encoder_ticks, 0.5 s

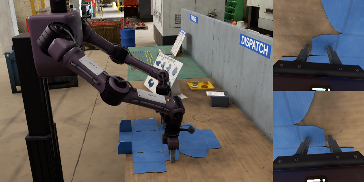R joints 50 19 -68 44 -63 -25 101, 540 -162 15, 0 8 -100, -1 -100 -8, 51. L joints 49 21 -67 45 -63 -25 99, 539 177 15, 0 -8 -100, 1 -100 8, 50. Torso joints 907. Base. Camera 370 -1313 759, 1 94 -34, 100 -3 -4
2613,2266,1277,2553,1327,1763,3192,51,2608,2286,1285,2561,1326,1768,3180,50,907,0,0,2048

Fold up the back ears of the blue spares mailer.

2617,2261,1282,2568,1312,1755,3206,50,2608,2288,1292,2588,1312,1759,3196,50,907,0,0,2048
